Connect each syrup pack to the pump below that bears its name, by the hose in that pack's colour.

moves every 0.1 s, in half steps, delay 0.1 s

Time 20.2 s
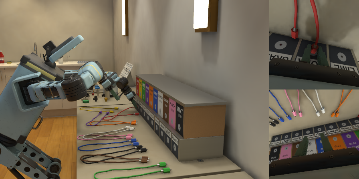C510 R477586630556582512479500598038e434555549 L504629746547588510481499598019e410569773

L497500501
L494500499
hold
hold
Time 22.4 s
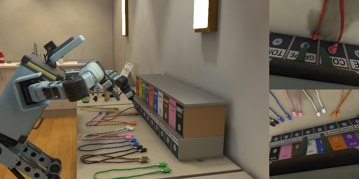C510 R478587630556582512479500598038e434555549 L506626728550587504492499600038e414568768

L500510500
hold
hold
L499510502500502500500
L499522502
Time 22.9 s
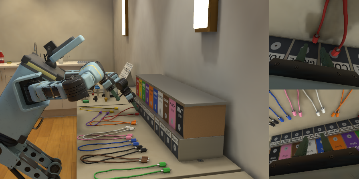C510 R478587630556582512479500598038e434555549 L506628728550586504493500600038e414569768

L501534503500502500500
L502538501500502500500
L500534500e502510496
L498526499
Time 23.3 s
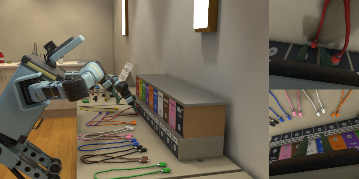C510 R478587630556582512479500598038e434555549 L506635729550587503494500600038e414573767

L501512498
L500506500
hold
L500500500500502500462
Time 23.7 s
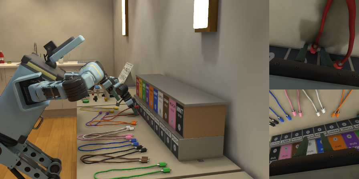C510 R478587630556582512479500598038e434555549 L506638729550587503494499600038e414574767

hold
hold
hold
hold
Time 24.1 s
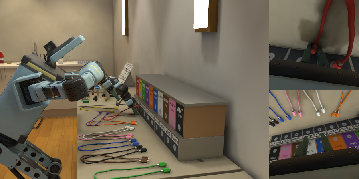C510 R478587630556582512479500598038e434555549 L506638729550587503495499600019e414574767

hold
L489474500
L478448499500498500500
L471424512500492500500
L468412523500488500500e477452534
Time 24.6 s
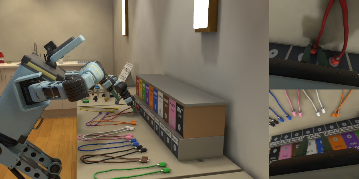C510 R478587631556582512479500598038e434555549 L503631729550586504494499600019e412569771

L469412546500486500500e474448535
L472422564501486503500e466456538
L476432577499490502500e460466542
L475442583499494502500
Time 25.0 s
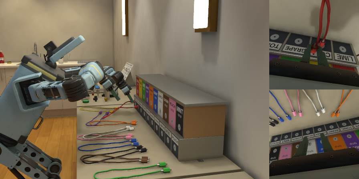C510 R478587630556582512479500598038e434555549 L496612740549586509484499599019e404559780

L475446587
L481452590
L497468592
L517488586e487500510
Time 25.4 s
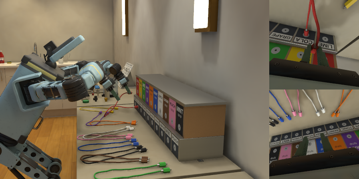C510 R478587630556582512479500598038e434555549 L492602757549587509482500598019e396557787

L536514559e509506493
L542526529e526514481
L527522509e522508485
Re498494499 L510506502e507500494
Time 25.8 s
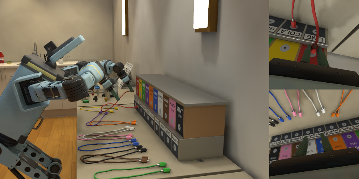C510 R478587630556582512479500598038e434556549 L499604770548587509482500598019e398559786

hold
hold
hold
L500500500
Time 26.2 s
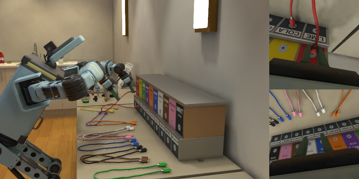C510 R477587631556582512479500598038e434555549 L499604770549587510482499598019e398559786

L504500502500498500500
L510500502
L514502502501498498500
L515502500
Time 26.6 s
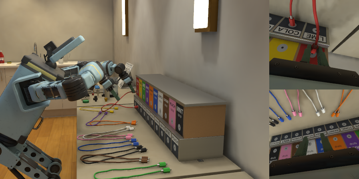C510 R478587630556582512479500598038e434555549 L501604771549587510481499598019e400559784

L516500503
L518500503
L526502505
L535502509
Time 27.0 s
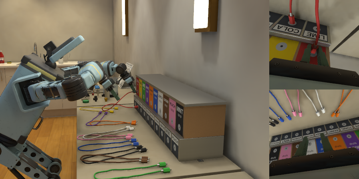C510 R477586630556582512479500598038e434555549 L503604771548587511480499598019e402559782

L534504508
hold
hold
hold
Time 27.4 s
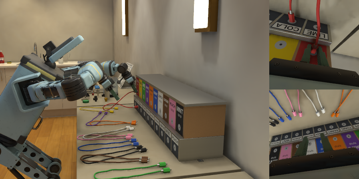C510 R477586630556582512479500598038e434555549 L505604771547588510480499598019e404560780

L530506506
L532506507
hold
L530504506
L514504504
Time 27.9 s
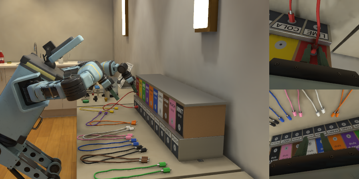C510 R476586630556582512479500598038e434555549 L505604771547588510480499598019e404560780

L498504499
L494504498
hold
hold
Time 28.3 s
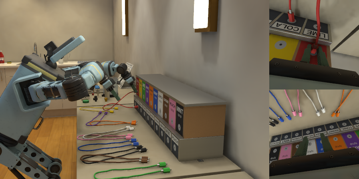C510 R478587630556582512479500598038e434555549 L505604771550586511480499598019e402560783

hold
L497504497499500502519
hold
hold
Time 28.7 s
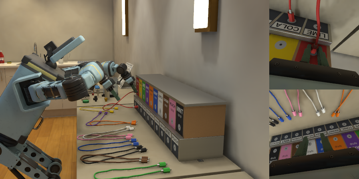C510 R478587630556582512479500598038e434555549 L504604771550586511480499598026e402560783

hold
hold
hold
L486476498
L467454495500502500500
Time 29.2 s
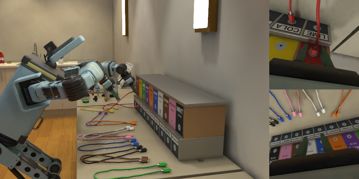C510 R478587630556582512479500598038e434555549 L503603771549587511480499598038e401559783

L440446494500504500500e452468536
L417456495500508500468
L404478500500516500500
L401502503500524500500
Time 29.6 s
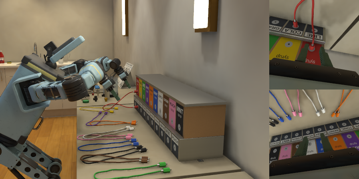C510 R478587630556582512479500598038e434555549 L489594770550586508485499599027e392555790

L400522505500528500500
L404538505499528502500e409524544
L429562504499528502500e428526530
L460586502499526502500e455528518
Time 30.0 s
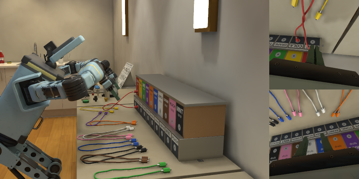C510 R478587631556582512479500598038e434555549 L468599771551586498505499600003e372559802

L482604501499526502500
L496602500500526500535
L497588501500518500500
L500566500500510500500
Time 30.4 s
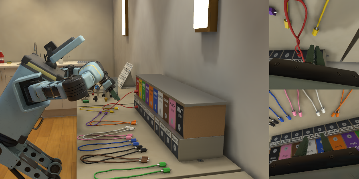C510 R478587631556582512479500598038e434555549 L464623771549586488525500597020e366567804

L500536500
hold
hold
hold
hold
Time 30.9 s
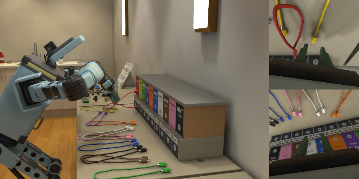C510 R478587630556582512479500598038e434555549 L464628771549586487527500596038e366569804

hold
L501510498500502500500
L502524494500504500500
L502534494
L501540498500502500500
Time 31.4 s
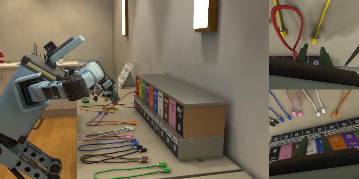C510 R478587630556582512479500598038e434555549 L465631770548586486528500596038e367571804

L500536500500502500500e505506498
L500528500e503502499
L500514500
L498506499
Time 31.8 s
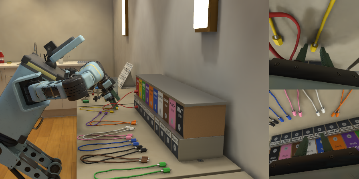C510 R478587631556582512479500598038e434555549 L465637770548586486529500596038e368572803

hold
L500498500500500500462
hold
hold
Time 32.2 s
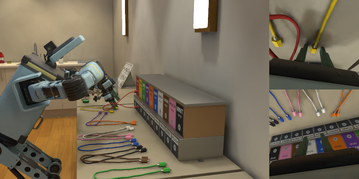C510 R478587630556582512479500598038e434555549 L465638770548587486529500596035e368572803

hold
hold
hold
L500472500
L500442500
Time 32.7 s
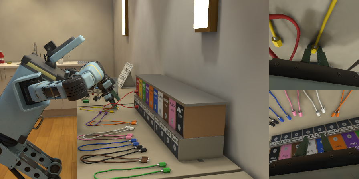C510 R478587630556582512479500598038e434555549 L465638770548587486529500596019e367571804

L500416500500494500500
L500400500500488500500
L500394500500482500500e497462501
L500394500500480500500e501460498
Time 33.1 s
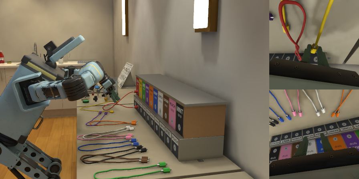C510 R478587630556582512479500598038e434555549 L465621770549586488525500597019e366567804

L496392498498478499500e502464496
L490402493499478497500
L475448478501478498500
L464492456500478500500
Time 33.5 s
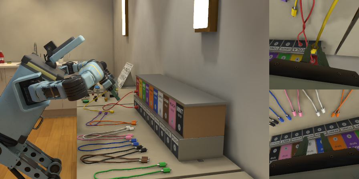C510 R478587630556582512479500598038e434555549 L464598769551586496509500600019e365559804

L481502429500478500500
L509490408500478500500e565474476
L533480403500480500500e592468459
L549478412500482500500e596470450
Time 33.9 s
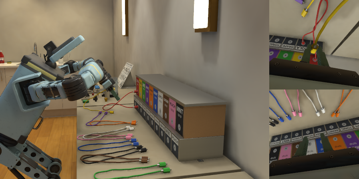C510 R478587631556582512479500598038e434555549 L461595753551586506490499599019e377554799

L571488437498488499500e589476445
L591498465498494499500
L601508493
L602518511
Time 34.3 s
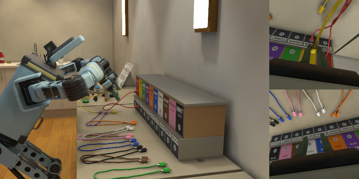C510 R478587630556582512479500598038e434555549 L478593741551586510482500598019e395552787

L601530519501500498500
L596538520e547518457
L577542518
L556536516
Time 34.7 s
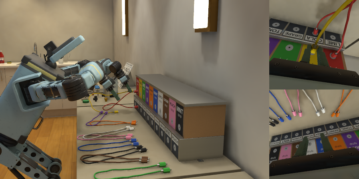C510 R478587630556582512479500598038e434555549 L499600744551585510482499598019e406556778

L530524511
hold
hold
hold
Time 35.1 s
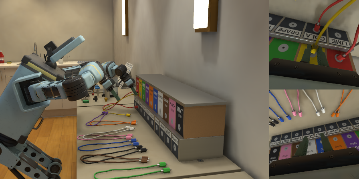C510 R478587631556582512479500598038e434555549 L505604746552585510482499598019e408558776

L506500502499500502500
L512502503
L514502502
L514500502
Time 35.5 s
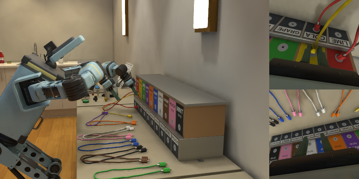C510 R478587630556582512479500598038e434555549 L506604746551586510482499598019e409559774

L516498503
L520498504
L530500506
L534502508
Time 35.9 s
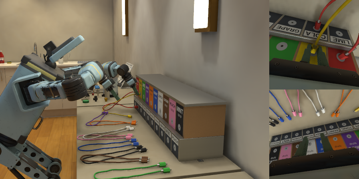C510 R477587630556582512479500598038e434555549 L508604747549586510482499598019e411559771

L532502507
hold
L524502506
hold
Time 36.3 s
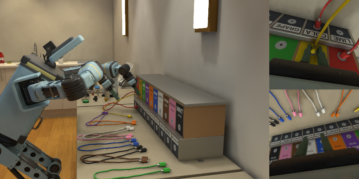C510 R477586630556582512479500598038e434555549 L509604747548587510482499598019e412559770

hold
L528502506
L532502507
hold
L530502506
L512502503
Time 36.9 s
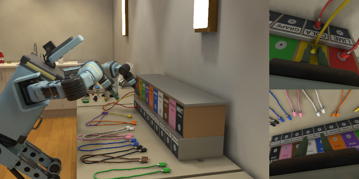C510 R477586630556582512479500598038e434555549 L509604747548587510482499598019e412559769

L496502498
L493502497
L494500498
Le497496503
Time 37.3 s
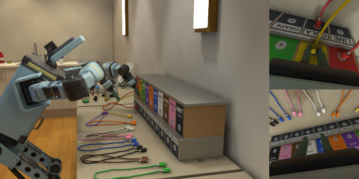C510 R478587630556582512479500598038e434555549 L509604747551585510482499598019e410559773

hold
hold
L494500498499500502519
hold
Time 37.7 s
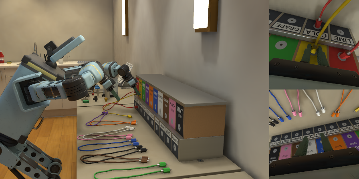C510 R478587630556582512479500598038e434555549 L509604747551585510482499598019e410559772

hold
hold
hold
hold
hold
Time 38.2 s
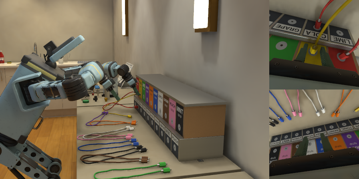C510 R478587630556582512479500598038e434555549 L508604747551586510482500598038e410559773

L486478496
L472454490500502500500
L457440473501508498500
L453448453500514500500e477468518
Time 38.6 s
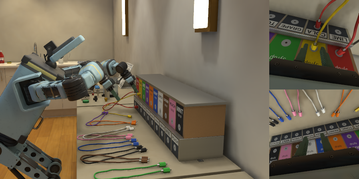C510 R478587630556582512479500598038e434555549 L503596744551585509484499599038e407555776

L463478438499524502500
L478512430499532502500
L487536429500536500500
L488546432500536500500
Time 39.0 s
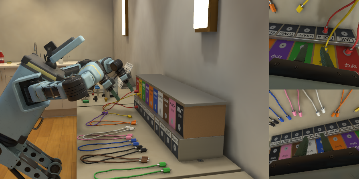C510 R478587630556582512479500598038e434555549 L497596729551586497506499600038e406555777

L486548435499536502500
L486550437499538502500e509524493
L488554442500538500500e510522491
L490560448500536500500
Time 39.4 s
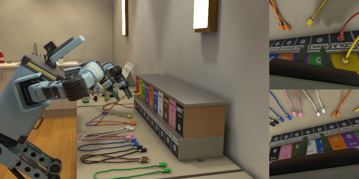C510 R478587630556582512479500598038e434555549 L494606717548586485531500595038e408559775

L492570462500536500500
L496576479500534500500
L499572493499526502500
L498562499500516500500
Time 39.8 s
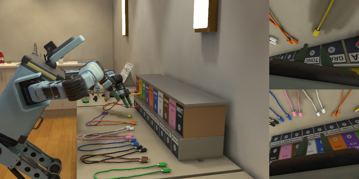C510 R478587631556582512479500598038e434555549 L493623710542587472556500583038e410570774

L500536500
hold
L500498500
hold
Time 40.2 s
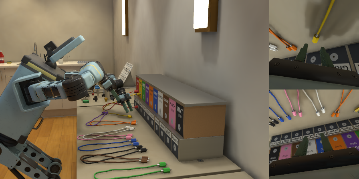C510 R478587630556582512479500598038e434555549 L492628710541586471558500581038e410573774

L499502502
L501510503500504500500
L501522503500506500500e501506498
L502532501500506500500e502510496
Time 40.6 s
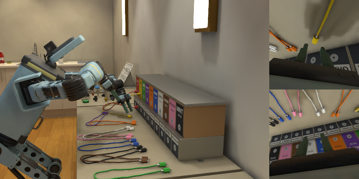C510 R478587630556582512479500598038e434555549 L493630710541586470560499580038e409574774

L500538500500506500500
L500534500
L500524500
L498514499
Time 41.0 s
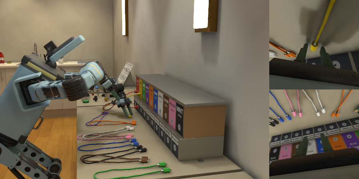C510 R478587630556582512479500598038e434555549 L493637710540586469562499578038e410577773

hold
hold
L500500500500500500462
hold
hold
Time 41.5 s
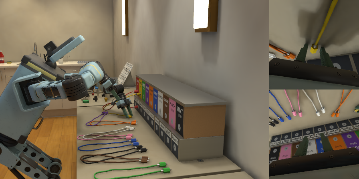C510 R478587630556582512479500598038e434555549 L492638710540586469562500578030e410578773

hold
hold
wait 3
L502474501500498500500
L503448499500494500500
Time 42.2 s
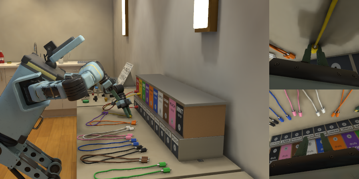C510 R478587630556582512479500598038e434555549 L492637710540586469562500579017e409577773

L501438498500482500500
L500446496500470500500e502460501
L504450491499464497500
L506454485499464497500
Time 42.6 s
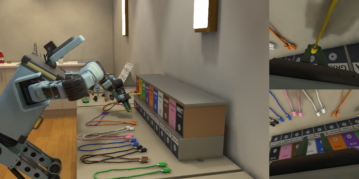C510 R478587630556582512479500598038e434555549 L493625710545586476548499588017e410569773

L510462476498464499500
L512474468498464499500
L515490461501464498500
L518502458501464498500
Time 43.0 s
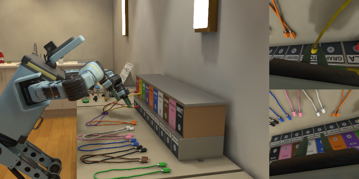C510 R478587631556582512479500598038e434555549 L495618704551585489523500597017e415565765

L521514461499464497500e531496439
L527522468499464497500e530506435
L534528476501464498500e527516431
L539536484500466500500e522522433
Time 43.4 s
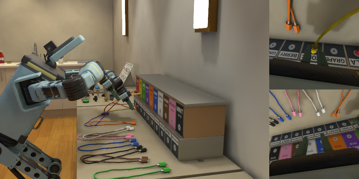C510 R478587630556582512479500598038e434555549 L501621696554584503495499600017e422567751

L545536497501478498500e518524443
L543536506e511524459
L528522506
L508508501498500499500
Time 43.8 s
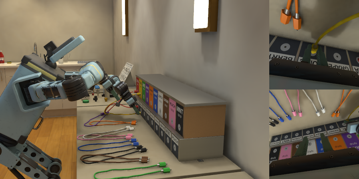C510 R478587630556582512479500598038e434555549 L509628695553584511482499598017e424571742

hold
hold
L506500502499500502500
L511500505500500504500
